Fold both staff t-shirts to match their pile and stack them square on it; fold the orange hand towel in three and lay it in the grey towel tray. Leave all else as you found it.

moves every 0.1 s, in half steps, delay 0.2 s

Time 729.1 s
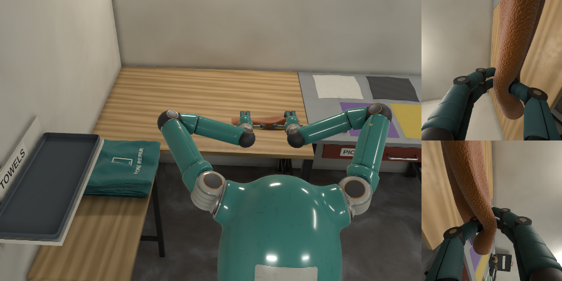C540 R589760614505527596501404527003t500486647i512505648m488506648e653715546 L542764616505528596499596472002t500520644i512500645m488501646e467730556

R499442504496500499500 L501442503497500501500e497462486
R502444504 L501442503496500499500
R501446503497500501500e503470481 L501444503
R499448504e500470481 L501448503497500501500
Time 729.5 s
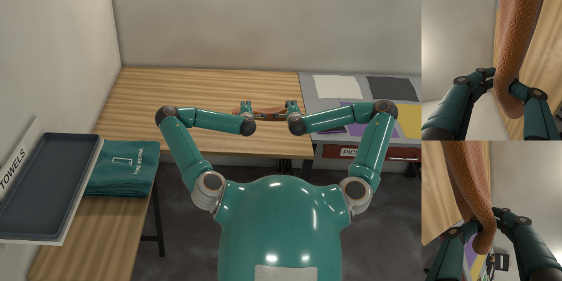C540 R589748615505530595501404529003t500486647i512505648m488506648e656709542 L542752616505530595499595470002t500520644i512500645m488502646e466723553

R499448504498500499500 L498450503497500501500
R501452503497500501500 L499452502497500501500
R501452503497500501500 L501450503
R501456503 L501454503497500501500
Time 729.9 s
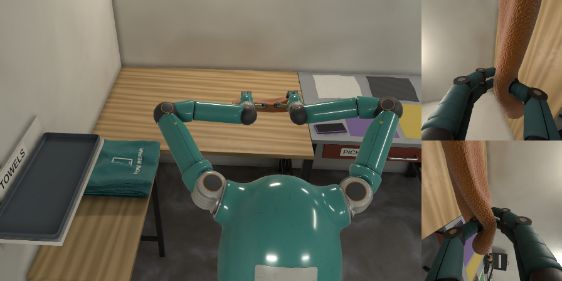C540 R589739615505531595501405531003t500486647i512505648m488506648e656704538 L542742617505532595498595468002t500520644i512501645m488502646e465717550

R499458504498500499500 L499458502
R499462504497500501500e497480486 L499460502498500499500
R501464503497500501500 L501464503498500499500
R501466503 L501466503497500501500e504478491
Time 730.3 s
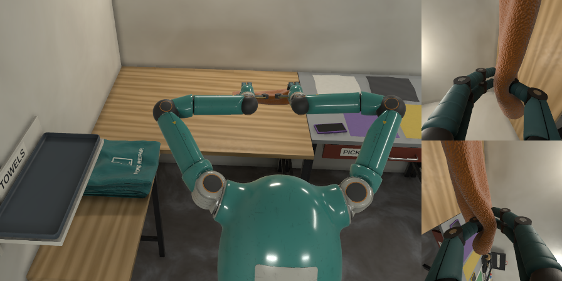C540 R589729616505533594502406533003t500486647i512505648m488506648e656701535 L542732618505534594499594467002t500520644i512501645m488502646e465714549

R499476502 L500476500e503484492
R500488500
hold
hold
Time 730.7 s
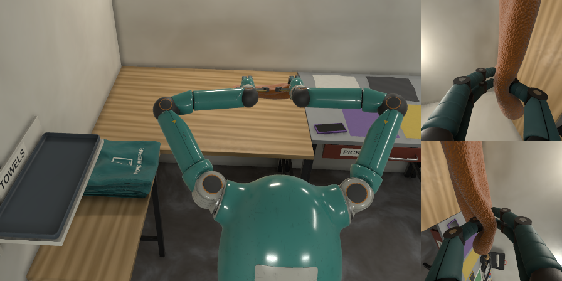C540 R589725616505534594501406534003t500486647i512505648m488506648e656699534 L542728618505535594498594465002t500520644i512501645m488502646e466711548

hold
L500498500
R499488497e507516514 L501488498e501514510
R498468496501500498500e512526525 L501468496503500499500e502522518
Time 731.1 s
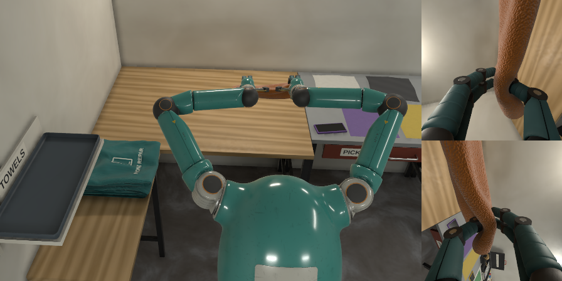C540 R589725616505534594501406534003t500486647i512505648m488506648e656699534 L542728618505535594498594465002t500520644i512501645m488502646e466711548

R499450497503500499500e511522527 L499450497e505516518
R499438497503500499500e506512520 L498440496e508506513
R501436496503500499500e500502512 L499438494503498499500e511496505
R499454497e497496505 L499454497e512490500
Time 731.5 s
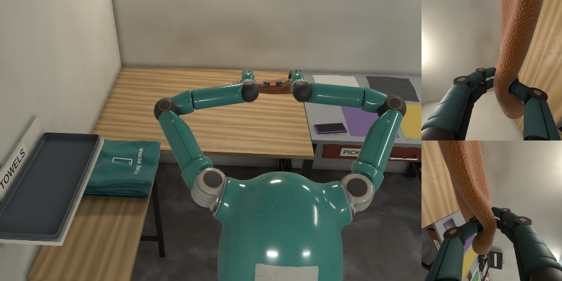C540 R589712615505532595501405532003t500486647i512505648m488506648e658703539 L542715616505533594498594467002t500520644i512501645m488502646e467714551

R499460497e496492499 L500458500e508488496
R499452497502500501500e493488496 L501452498e509484489
R498456499e490492493 L501458498e512488486
R499466502e487502491 L500466500e513496484
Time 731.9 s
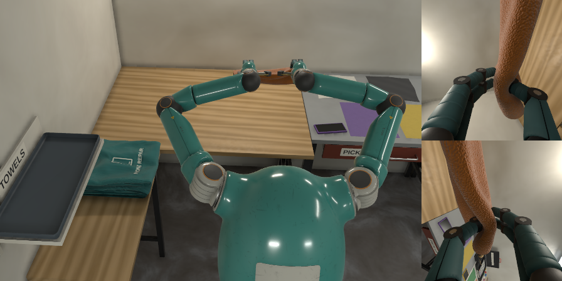C540 R589702614505531595501405531003t500486647i512505648m488506648e657701539 L542704616505532595499595468002t500520644i512501645m488502646e469711550

R500484507498500499500e485514490 L500482507e515508481
R501504513496500499500e483532493 L501506513497500501500e517526485
R501518513e486540503 L501518513494500501500e515534495
Re494530508 L499518509e508526506
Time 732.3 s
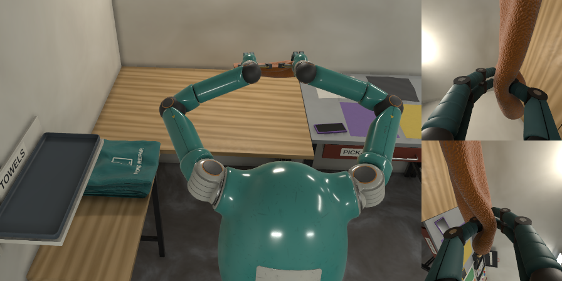C540 R589699616505533594501406533003t500486647i512505648m488506648e654703537 L542702617505534594499594466002t500520644i512501645m488502646e472712546

hold
hold
R499490494
R499496497500500500500
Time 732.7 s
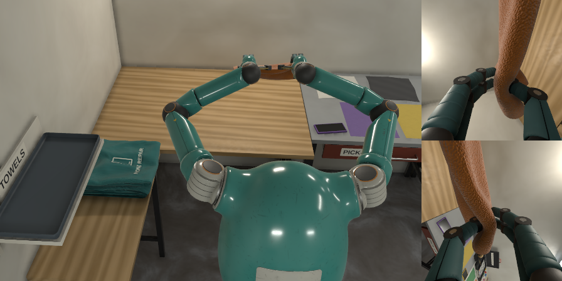C540 R589700616505534594501406533003t500486647i512505648m488506648e653707538 L542703618505535594498594465002t500520644i512501645m488502646e474715547

hold
hold
hold
hold
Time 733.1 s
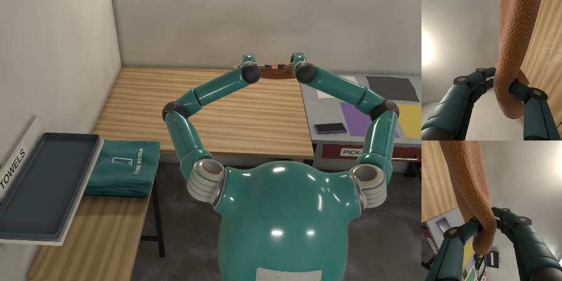C540 R589701617505534594501406534003t500486647i512505648m488506648e653707538 L542704618505535594498594465002t500520644i512501645m488502646e474715547

hold
hold
hold
hold
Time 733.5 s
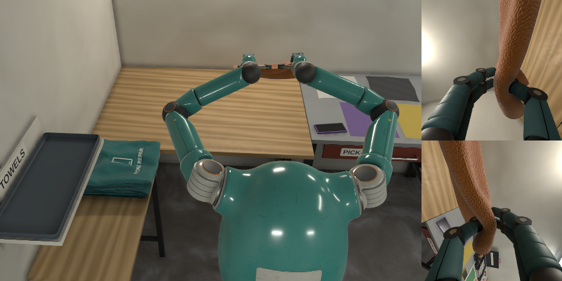C540 R589700616505534594501406534003t500486647i512505648m488506648e653707538 L542703618505535594498594465002t500520644i512501645m488502646e474715547

hold
hold
hold
hold
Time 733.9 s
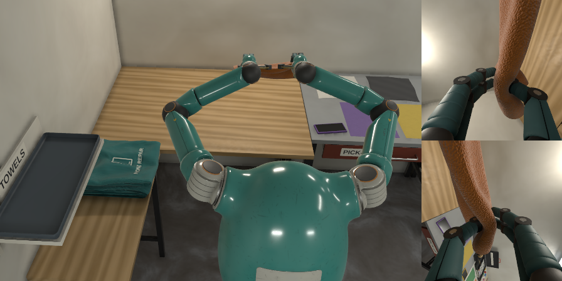C540 R589700616505534594501406534003t500486647i512505648m488506648e653707538 L542703618505535594498594465002t500520644i512501645m488502646e474715547

hold
hold
hold
hold
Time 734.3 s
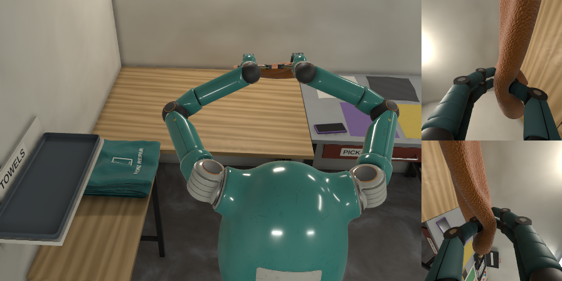C540 R589700616505534594501406534003t500486647i512505648m488506648e653707538 L542703618505535594498594465002t500520644i512501645m488502646e474715547

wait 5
B500500502
B501500507
B501500513
L500500500 B502499520
B502499527
B503499534
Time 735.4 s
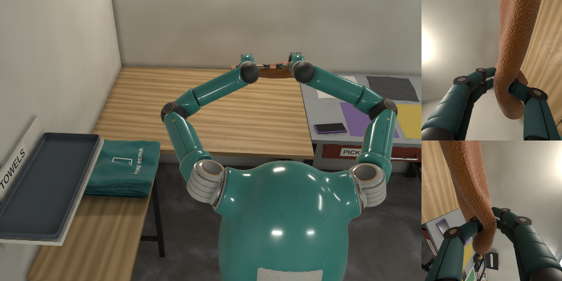C540 R584700618502534594500406534003t500486647i512505648m488506648e650707541 L536703617501535594500594465002t500520644i512501645m488502646e471715544

B504499540
B504499546
Li500517491 B504499551
B505499556
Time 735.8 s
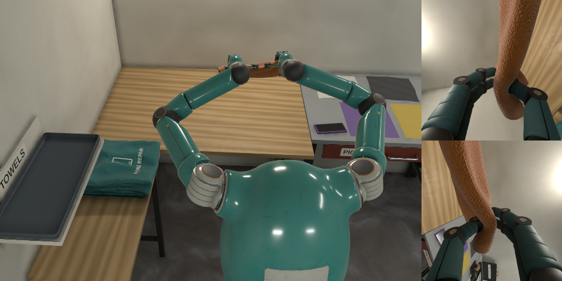C540 R569700620492534594497406533003t500486647i512505648m488506648e641707553 L522703615492535593503594466002t500520644i512501645m488502646e462715535

B505498561
B506498566
B506498570
B506499574
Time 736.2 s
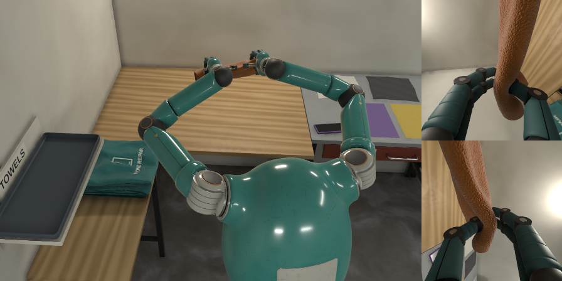C540 R542700622476534591491406532003t500486647i512505648m488506648e624707568 L496703609476535591509594467002t500520644i512501645m488502646e451715518

B506499577
B507498580
B507498582
B507498584
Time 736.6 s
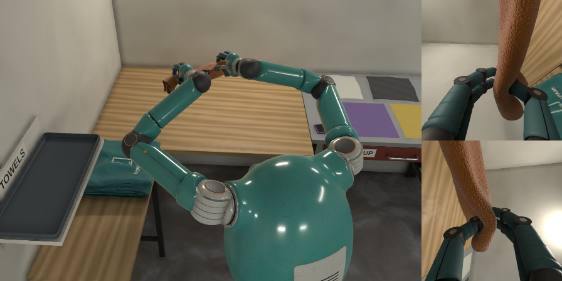C540 R507700616456534583484406530003t500486646i512505648m488506648e598707582 L466703593456535583516594469001t500520644i512501645m488502646e442715494

B507498585
B508498585
B508498585
B507498585
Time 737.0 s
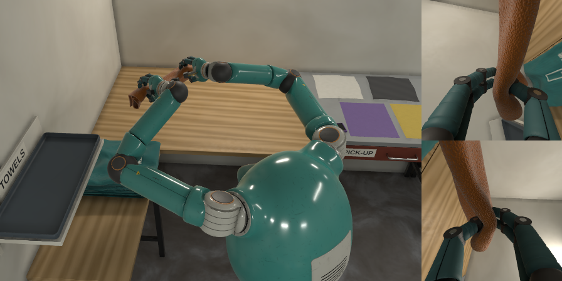C540 R471700601437534570477406525003t500486646i512505648m488506648e567707591 L437703568437535569523594474001t500520644i512501645m488502646e438715466

B507498584
B507498583
B507498580
B507498577
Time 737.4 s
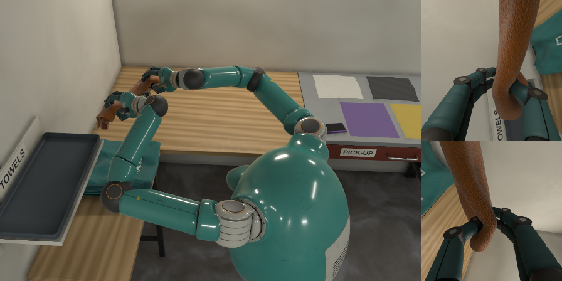C540 R439700577421534552472406518003t500486646i512505648m488506647e535707592 L414703537421535551529594481001t500520644i512501645m488502646e442715439

B506498574
B506499571
B506499567
B505499562
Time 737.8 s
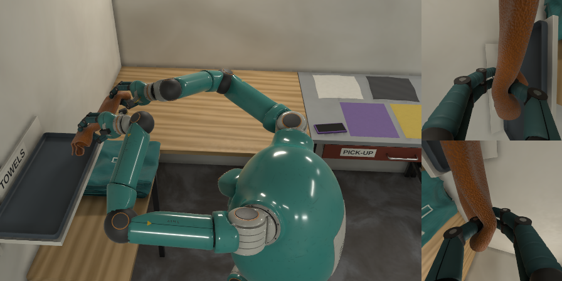C540 R417700549412534532468406511003t500486646i512505648m488506647e508707585 L402703504412535532533594488001t500520644i512501645m488502646e451715415

B505498557
R502500501 B504498552
B504499546
B504499540
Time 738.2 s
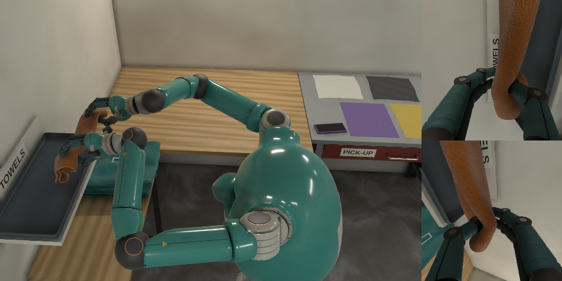C540 R403700521407534514467406505002t500486646i512505648m488506647e487707577 L397703474407535514534594495001t500520644i512501645m488502646e461715399

B503499534
B502499528
B502500521
B501500514
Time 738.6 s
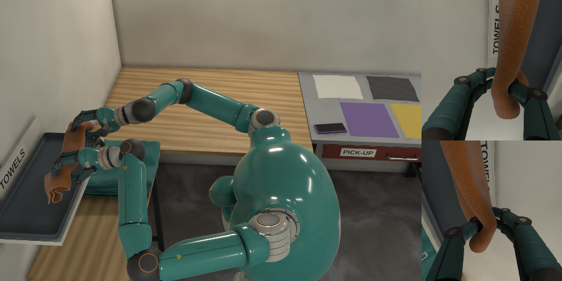C540 R398700505406534504466406501002t500486646i512505648m488506647e476707569 L397703458406535504535594499001t500520644i512501645m488502646e469715390

B500500508
hold
hold
hold
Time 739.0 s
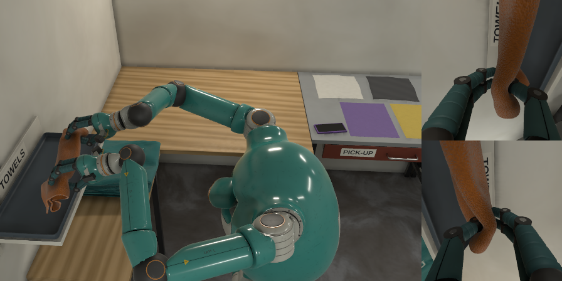C540 R397700500406534501466406500002t500486646i512505648m488506647e473707567 L398703453406535501535594500001t500520644i512501645m488502646e471715388

hold
hold
hold
hold
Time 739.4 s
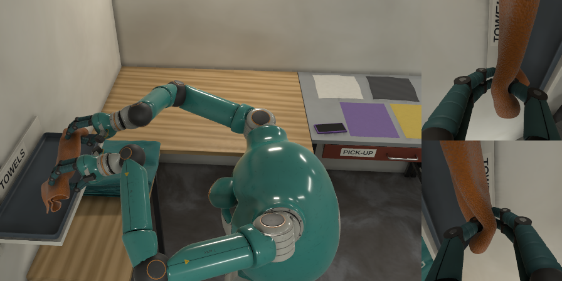C540 R397700501406534501466406500002t500486646i512505648m488506647e473707567 L398703453406535501535594500001t500520644i512501645m488502646e471715388

hold
hold
hold
hold
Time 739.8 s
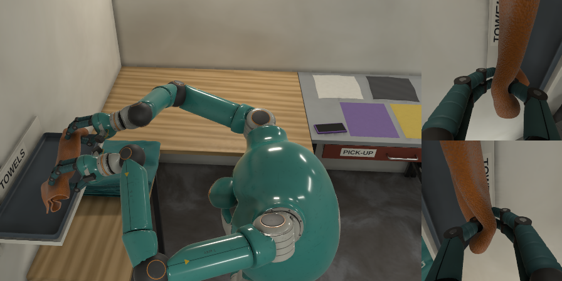C540 R397700501406534501466406500002t500486646i512505648m488506647e473707567 L398703453406535501535594500001t500520644i512501645m488502646e471715388

hold
hold
R493500503 L492500504
R486500507 L483500508
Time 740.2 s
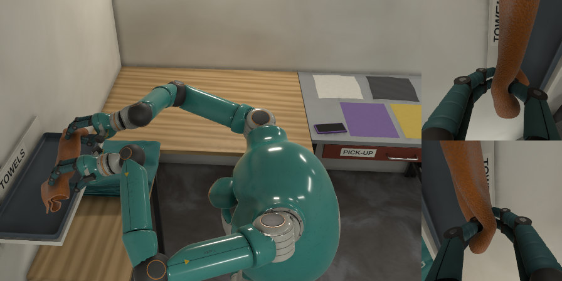C540 R397700501406534501466406500002t500486646i512505648m488506647e473707567 L398703453406535501535594500001t500520644i512501645m488502646e471715388

R481502511500502500500 L477500509500502500500
R480502513 L475500510
R478502512 L475500510
R476502511500502500500 L473502511500502500500
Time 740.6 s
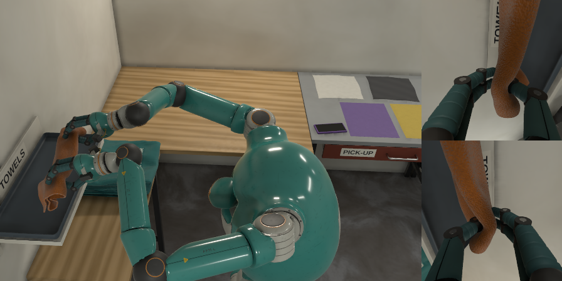C540 R394700502406534502466406501002t500486646i512505648m488506647e473707567 L394703455406535502535594499001t500520644i512501645m488502646e470715390

R475502512 L471502512
R473504511 L468504512500502500500
R472504513500502500500 L468504512
R472506513 L468504512499502502500
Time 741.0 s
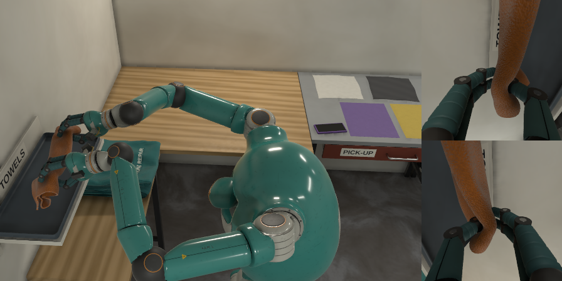C540 R388701505406534503466406501002t500486646i512505648m488506647e473708567 L387704458406535503535594499001t500520644i512501645m488502646e469715394

R472506513500502500500 L466504511
R471506512 L466504511502502501500
R471506512501502498500 L467504510
R472506510 L469506511501502498500
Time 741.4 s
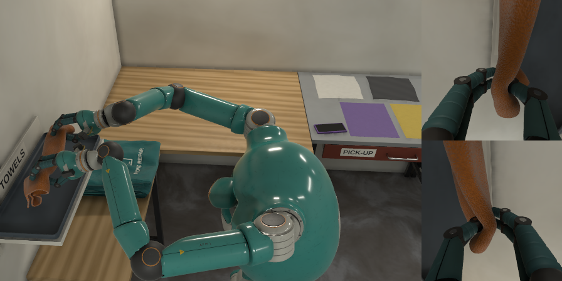C540 R383702507406534504466406502002t500486646i512505648m488506647e472709566 L381705460406534504534594498001t500520644i512501645m488502646e467716398

R473508508499500497500 L470508509
R473510508499500497500 L470510509499500497500
R475512510499500497500e499498494 L471512507499500497500
R477514509499500497500 L473514508499500497500
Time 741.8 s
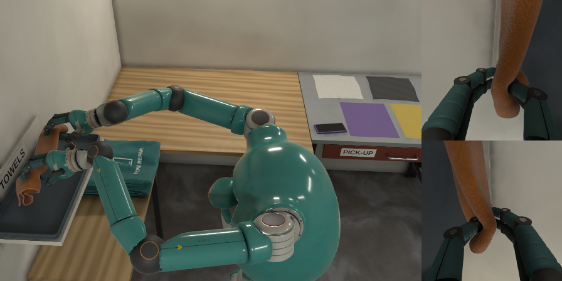C540 R377704510407536505464407502002t500486646i512505648m488506647e471710564 L374706462407535505535594498001t500520644i512501645m488502646e466716403

R480512508499500497500 L477514506499500497500
R480516506 L480514506501500496500
R481512504501500498500 L480512506
R483510503501500498500 L483510503499500497500
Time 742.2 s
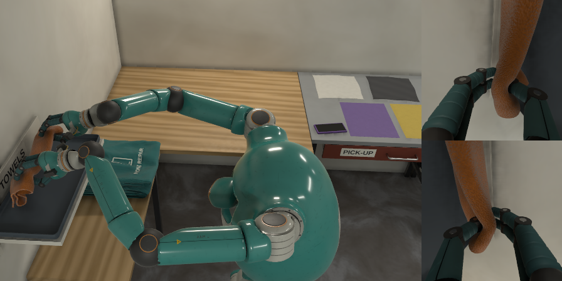C540 R371707511408538505462407502002t500486646i512505648m488506647e471711563 L368710464408538505538592498001t500520644i512501645m488502646e466716408

L491506503
R499502502 L497502501
hold
hold
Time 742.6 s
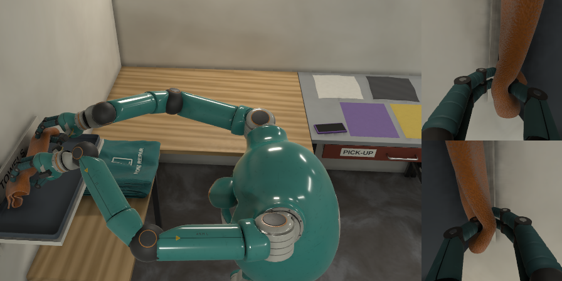C540 R369709512408539505461408502002t500486646i512505648m488506647e471711561 L365711465408539505539592498001t500520644i512501645m488502646e465716410

hold
hold
hold
hold
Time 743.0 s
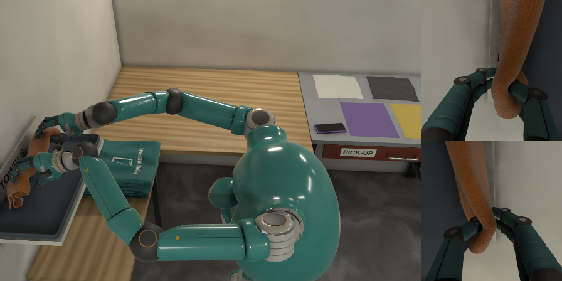C540 R369709512408539505462408502002t500486646i512505648m488506647e471711562 L365711465408539505539592498001t500520644i512501645m488502646e465716410

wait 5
R503504499501500496500 L501504498499500497500
R503508499500500493500 L503508499501500496500
R506510499500500493500 L506510499500500493500e499492497
R507510500500500493500 L507510500500500493500
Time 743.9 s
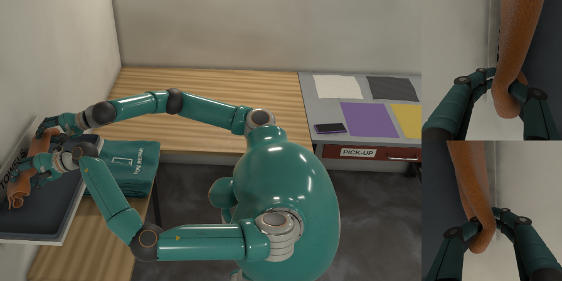C540 R369710512409541505459409502002t500486646i512505648m488506647e470711561 L366713465409541505541591498001t500520644i512501645m488502646e465716410

R507510500498500492500 L507510500500500493500
R507510500499500490500 L507512500500500493500t500479491
R509514501499500490500 L508514498499500490500
R510514499499500490500 L510514499500500488500
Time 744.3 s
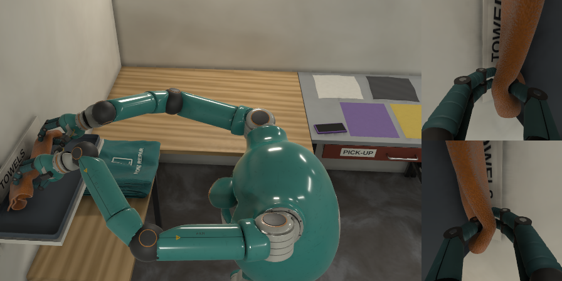C540 R371713512412547505453412503002t500486646i512505648m488506647e470711561 L367715464411546505546589498001t500520644i512501645m488502646e465715409

R510514499500500488500 L510512499499498487500
R512512500500500486500 L510514499499498487500
R512512500498500484500 L510514499500500486500
R513514499498500484500 L513514499498500484500
